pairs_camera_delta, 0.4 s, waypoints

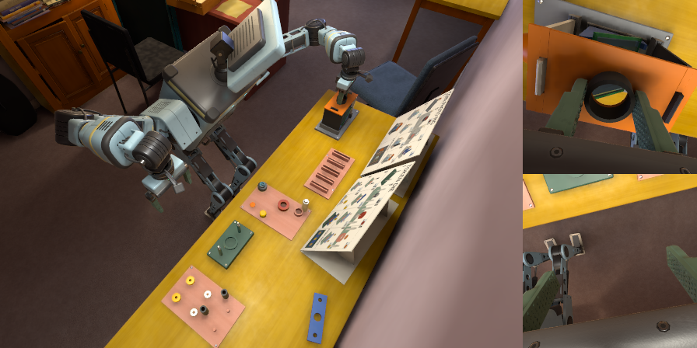R -260 59 905, 1 56 83, -58 68 -45, 110. L 365 -343 1373, 1 56 83, -55 69 -46, 47. Base. Camera 1112, -1 -56 -83

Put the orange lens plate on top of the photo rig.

R: position x=+0 y=+0 z=+0 | L: position x=-1 y=-11 z=-15 grip=+18
